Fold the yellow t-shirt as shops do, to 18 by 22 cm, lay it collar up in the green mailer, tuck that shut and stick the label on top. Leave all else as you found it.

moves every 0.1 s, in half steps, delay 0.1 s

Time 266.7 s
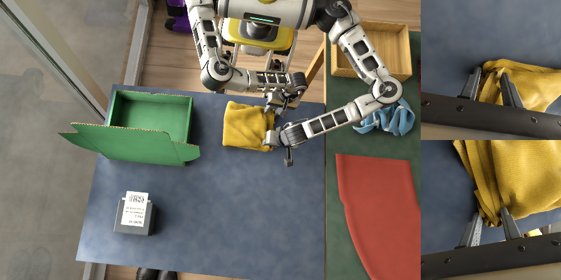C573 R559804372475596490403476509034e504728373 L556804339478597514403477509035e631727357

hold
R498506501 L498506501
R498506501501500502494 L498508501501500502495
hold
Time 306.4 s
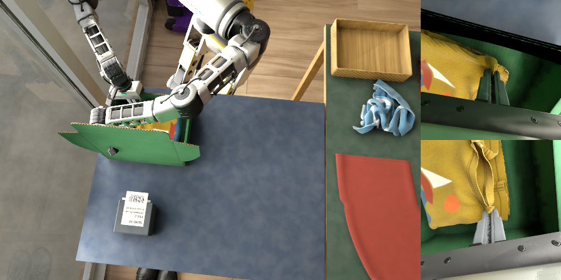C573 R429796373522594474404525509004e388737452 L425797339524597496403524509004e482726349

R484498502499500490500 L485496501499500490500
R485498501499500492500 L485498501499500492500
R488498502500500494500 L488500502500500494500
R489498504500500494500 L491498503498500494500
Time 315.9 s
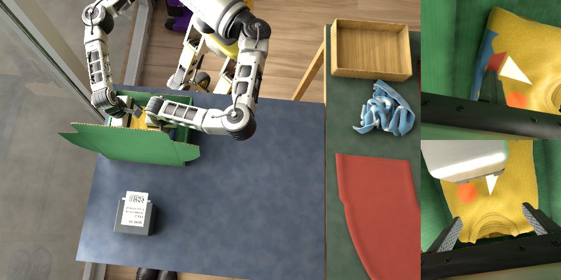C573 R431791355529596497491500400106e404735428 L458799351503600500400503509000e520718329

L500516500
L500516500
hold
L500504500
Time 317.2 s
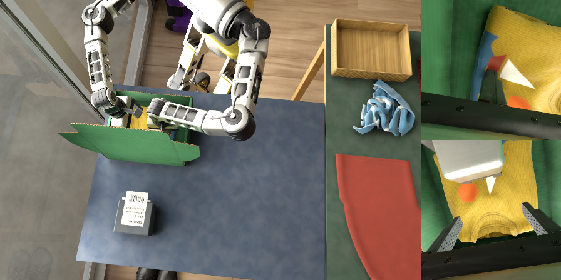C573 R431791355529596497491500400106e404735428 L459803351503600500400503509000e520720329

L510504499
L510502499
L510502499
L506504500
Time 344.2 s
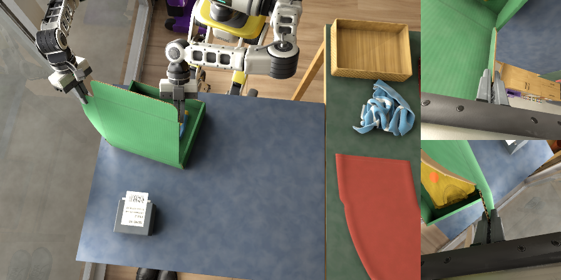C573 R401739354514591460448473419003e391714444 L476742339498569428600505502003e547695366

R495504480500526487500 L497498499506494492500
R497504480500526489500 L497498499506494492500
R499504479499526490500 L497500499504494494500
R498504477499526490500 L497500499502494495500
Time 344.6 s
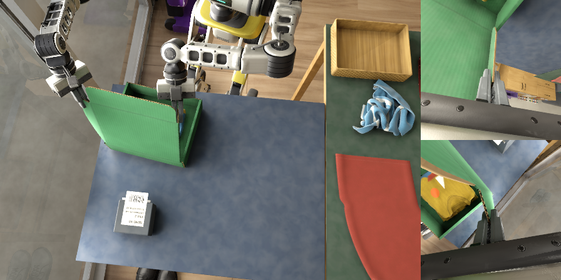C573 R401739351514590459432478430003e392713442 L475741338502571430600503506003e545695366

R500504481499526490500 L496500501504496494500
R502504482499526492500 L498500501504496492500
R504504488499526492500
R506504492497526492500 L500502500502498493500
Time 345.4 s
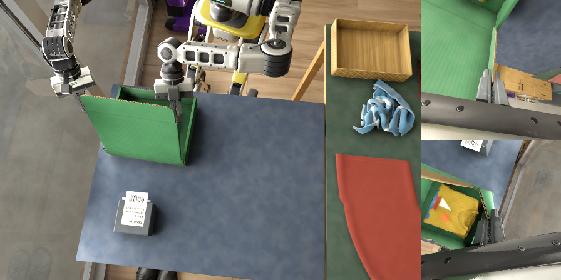C573 R402740348508589455409488460003e393714440 L474741339504573432600501508003e543695367

R509504501497526492500 L501502497502500495500
R511504500497526492500 L501502497502502495500
R511502500498526494500
R511502500498524494500e499492503 L502502499
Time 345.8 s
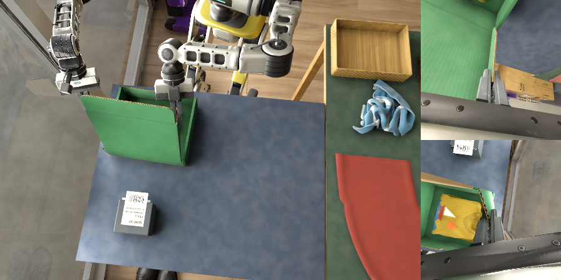C573 R404740348503589454403491478002e392714441 L474741338504573432600501506003e544695367

R510502499498524494500 L502502499502500495500
R510502499497526492500
R510502499497526492500 L502502499502500493500
R510502499498524494500
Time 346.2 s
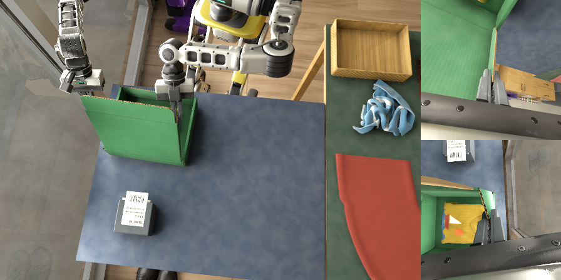C573 R407740348498588453400496496002e393712441 L475741338503573432600501505003e544694367

R509502497498524494500 L502502499502500495500
R511502496498524494500
R509502497498522494500 L502502499502500495500
R509502497498520494500
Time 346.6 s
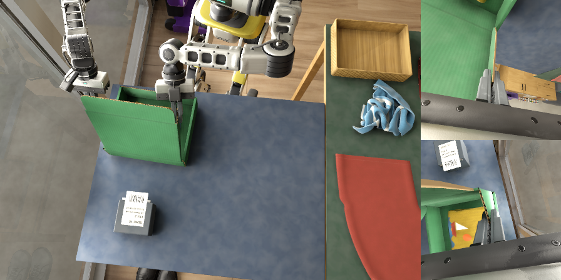C573 R409740348493588454401500514002e393712440 L475741338503573432600500505003e544694367

R508502497499516496500
R506502498499510496500
hold
hold
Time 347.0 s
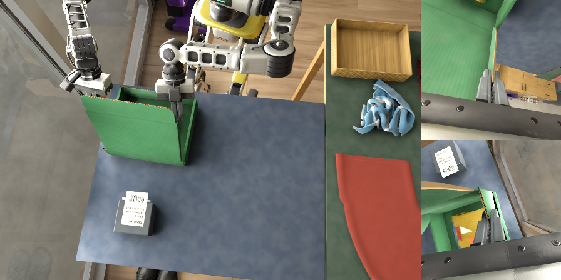C573 R410740348490588454403502524002e394711439 L475741338503573432600500504003e544694366

R503504503496500499500 L501504504499500496500
R505506507494500500500 L501506510496500495500
R504510511490500501500 L503508514494500496500
R505514515487500500500 L502510518490500497500
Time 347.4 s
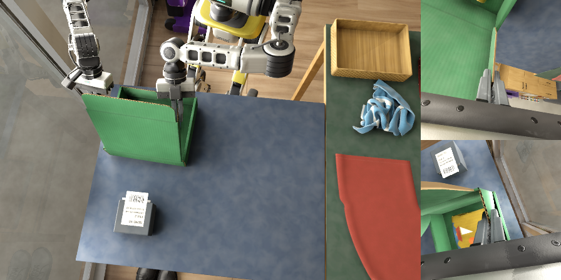C573 R410741349490587452403502525002e393712441 L475741340502571430600501504003e544694367

R507516521484500502500 L503512522489500498500
R508520523483500500500e479512543 L503514527487500498500
R508522523483500500500 L503516527486500496500
R506522523484500502500 L503518527486502496500
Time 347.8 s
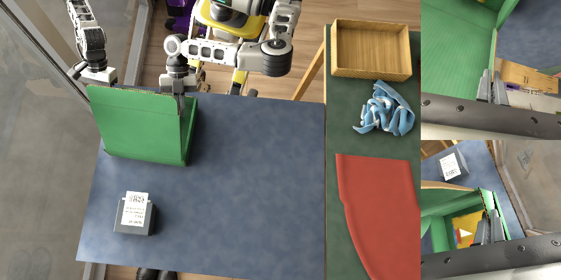C573 R411743354488581442403504526002e389715448 L476744344501563422600503503003e543694367

R506524523484498502500 L502520525486502496500
R506526523484498502500 L502520525486502496500
R505526521484498502500 L502522525486500496500e471490514
R505526521484498502500 L503522522487500498500e466482523
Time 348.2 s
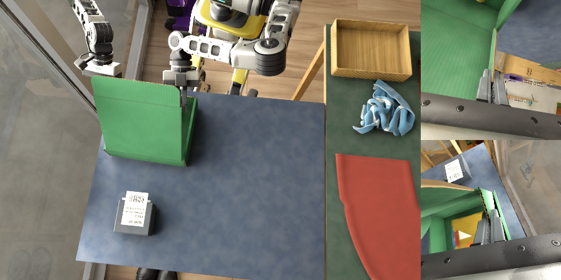C573 R412747359486572432403506525002e385718458 L477748350499552415600504501003e539695368

R505528521484500502500 L503522522484502497500e464490519
R507528519484500502500 L503524520486502496500e465500514
R506526517486498503500 L502522518489500498500e465504514
R505524515490498501500 L502520516490500497500e467502516
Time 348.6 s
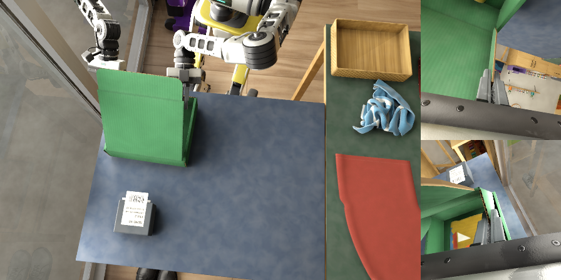C573 R412752363485562423403507525003e384723466 L478752354497541409600505499003e533693371

R504520511494498500500 L500514513492500496500e472498516
R505516509496498499500 L501510508495500498500e477494514
R504512505 Le488496508
L498502501
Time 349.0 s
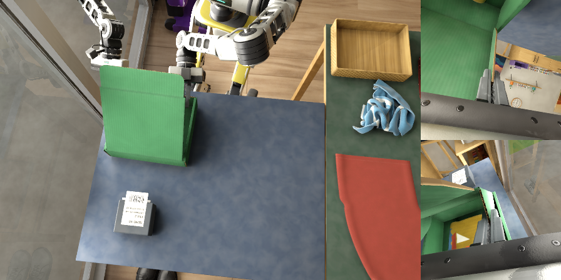C573 R413754365485556419403508524002e383725471 L478755356496534406600506498003e527693374

hold
hold
L499500503502498495511
L498498507502498495518
L498494513
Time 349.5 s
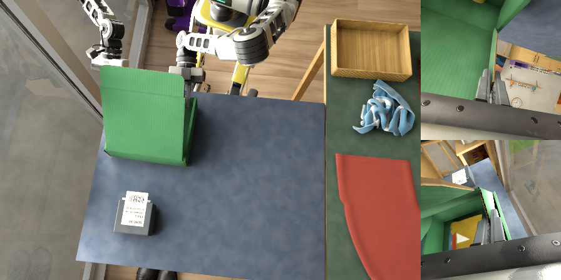C573 R413754365485556418403508524002e383725471 L478755356496535406600505498014e527692374

L501490521502500499504
L504490530501500497500e490478519
L506490534502502495500e485466531
L506490534504504492500e489464529
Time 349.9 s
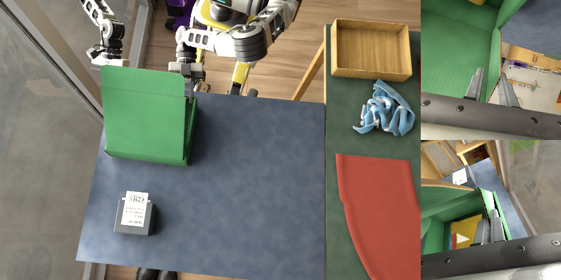C573 R413754365485556418403508523002e383725471 L479754361497536407600503498025e525690376

L507490527506506492500e499470522
L515494514508504493500e512474511
L524498502509504497500e528476501
L532498495510504499500e540478492
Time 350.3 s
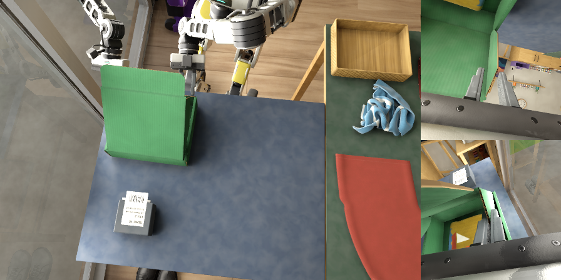C573 R413755365485556418403508523002e383725471 L481752366496539408600498495025e525684381

L539498495511504500500
L538496493513504500500
L533494493512506498500
L530492489514508497500
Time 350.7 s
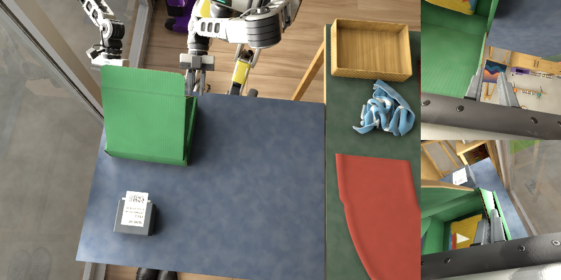C573 R413755365485556418403508523002e383725471 L488751365493547412600498491025e535680378

L527490486516510498500
L526488483516510498500e586502480
L525486481516510498500e586506485
L522486479516508497500e579506489
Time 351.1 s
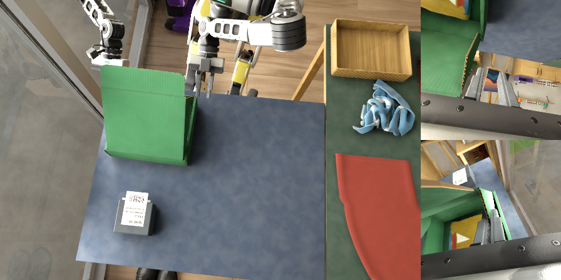C573 R413755365485556418403508523002e383725471 L494749363488556418599498484025e551678375

L518486479514506497500e567504498
L511488483510506499500
L509490488506504500500
hold
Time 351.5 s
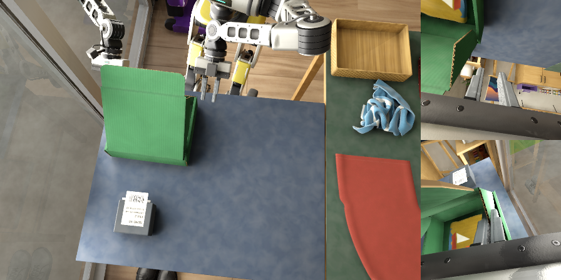C573 R413755365485556418403508523002e383726471 L498746359485564425598498479025e566679374

hold
hold
hold
hold
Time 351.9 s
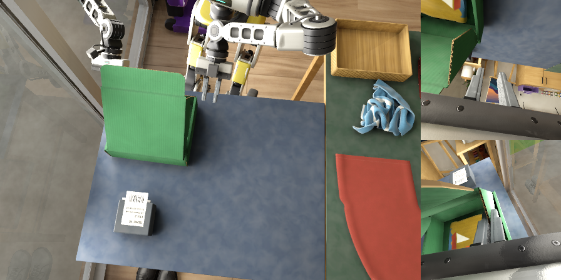C573 R413755365485556418403508523002e383726471 L499745358484565426598499478025e568680374

L499502498
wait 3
L501498496503500503500
L500494494505500509500
L500490489508500516500
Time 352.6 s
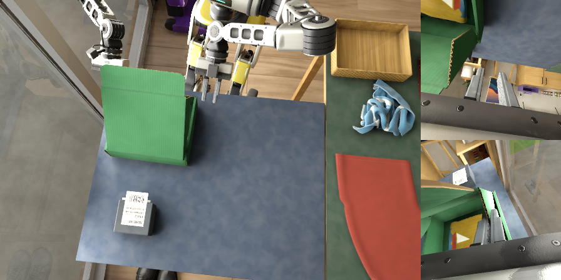C573 R413755365485556418403508523002e383726471 L498746358484566426598500478025e569680374

L500488487512502521500
L501486485514500527500
L501484485515500531500
L500484487518500532500
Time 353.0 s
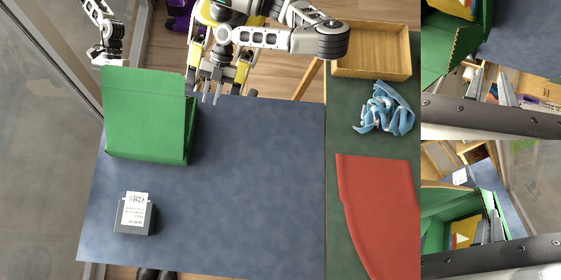C573 R413755365485556418403508523002e383726471 L499743355474568432596516479025e579684373

L500484487518502532500e563530510
L499484490518500532500
L500484494518500532500
L501488496517500530500
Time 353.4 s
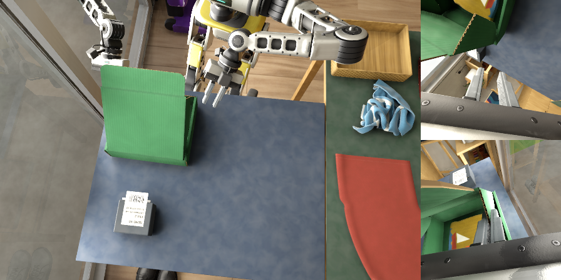C573 R413755365485556418403508523002e383725471 L498739353457568440590540482025e592691374

L499488498519500529500
L498488501521500529500
L496486501523500528500
L495488504523500528500
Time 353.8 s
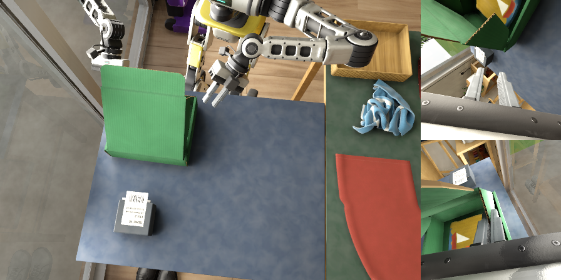C573 R413755365485556418403508523002e383725471 L498737352443565450578561489025e602699377

L495488504523500528500
L496490506523500528500e527520516
L494490506523500528500
L492490507524500527500
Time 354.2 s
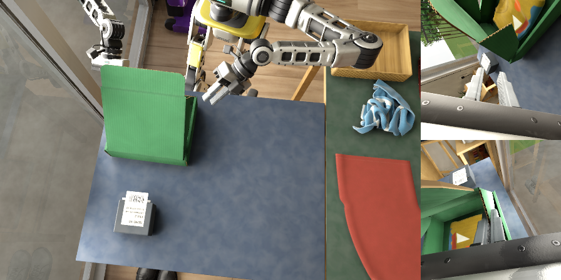C573 R413755365485556418403508523002e383725471 L497734353430559460564577501025e608704379

L490490508524500527500
L492490507523500528500
L492492507522500526500
L492492507522500526500
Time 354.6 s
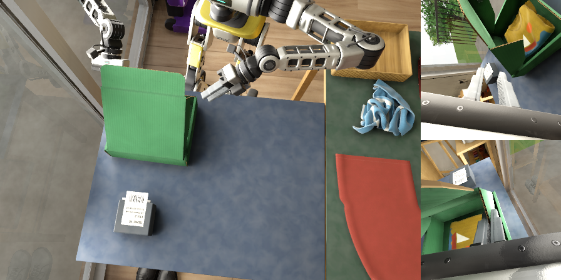C573 R413755365485556418403508523002e383725471 L496732355419550470547587516025e612709381

L490492508523502528500
L491494510526504525500
L491496512529508522500
L491496512528510520500
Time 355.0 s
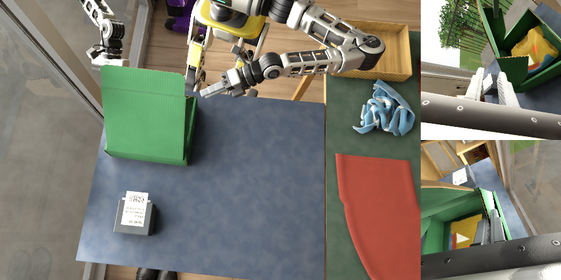C573 R413755365485556418403508523002e383725471 L494730357410538478530590531025e614713383

L493494511527510518500
L492494513527512518500
L493494515528512520500
L490494514528510520500
